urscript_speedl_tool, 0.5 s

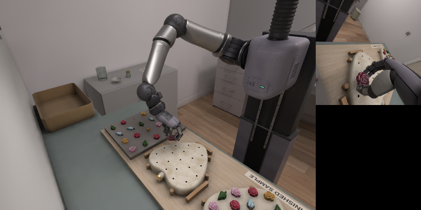R 33 471 561, 0 100 1, 85 0 -53, 30, tips 13 17 104, 20 59 105, 5 60 105, -9 36 47. Base. Camera 569, -2 51 86, 100 5 0

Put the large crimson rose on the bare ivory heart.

speedl(in_tool([-0.088, 0.093, 0.013, 0.00, 0.01, -0.26]), a=5)
rq_move(207)
set_thumb([0.000, 0.000, 0.000])
set_index([0.000, 0.000, 0.000])
set_middle([0.000, 0.000, 0.000])
set_ring([0.000, 0.000, 0.000])
set_base([0.000, 0.000, 0.000])
